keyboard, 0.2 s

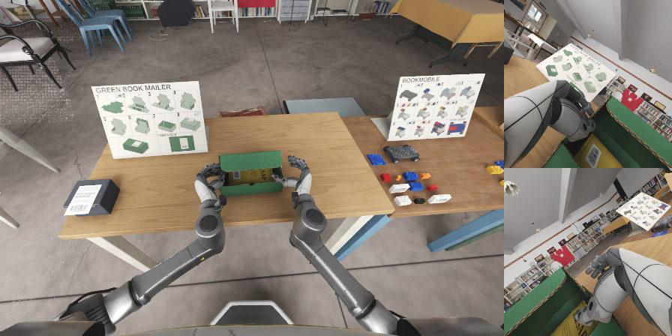R 112 560 467, -62 25 74, 74 -14 66, 74, tips 11 6 134, 25 96 135, 7 96 135, -11 97 131. L -113 564 456, 45 25 86, 86 14 -49, 5, tips 18 -44 132, 25 -67 135, 6 -64 135, -11 -62 131. Base. Head 0 50. Camera 677, 0 77 64, 100 0 0

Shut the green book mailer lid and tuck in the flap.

R> d13 r5 s7 L> x5
